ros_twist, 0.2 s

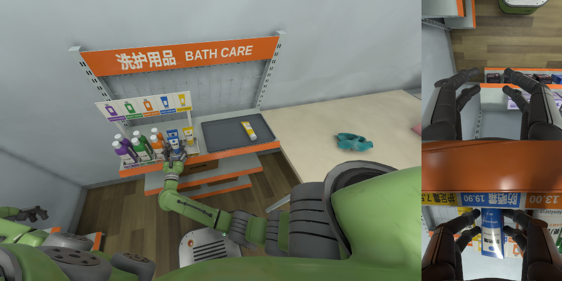R 534 77 61, 98 -17 -4, 17 99 -1, 38, tips 18 -27 146, 18 27 147, -18 29 146, -18 -30 147. L 286 596 76, 0 0 -100, -100 0 0, 42, tips 19 29 146, 18 -29 147, -18 -29 146, -18 29 147. Base. Camera 104 -13 669, 58 -13 -80, -21 -98 0

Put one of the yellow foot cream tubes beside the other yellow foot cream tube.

right_twist: {linear: {x: -0.019, y: 0.002, z: 0.001}, angular: {x: 0.00, y: 0.00, z: 0.00}}
right_gripper: {position: 0.047}
right_thumb: {thumb_x: 0.000, thumb_y: -0.009, thumb_z: 0.000}
right_index: {index_x: 0.000, index_y: 0.009, index_z: 0.000}
right_middle: {middle_x: 0.000, middle_y: 0.008, middle_z: 0.000}
right_ring: {ring_x: 0.000, ring_y: 0.001, ring_z: 0.000}
left_twist: {linear: {x: 0.000, y: 0.000, z: 0.000}, angular: {x: 0.00, y: 0.00, z: 0.00}}
left_gripper: {position: 0.042}
left_thumb: {thumb_x: 0.000, thumb_y: 0.000, thumb_z: 0.000}
left_index: {index_x: 0.000, index_y: 0.000, index_z: 0.000}
left_middle: {middle_x: 0.000, middle_y: 0.000, middle_z: 0.000}
left_ring: {ring_x: 0.000, ring_y: 0.000, ring_z: 0.000}
cmd_vel: {linear: {x: 0.000, y: 0.000}, angular: {z: 0.00}}
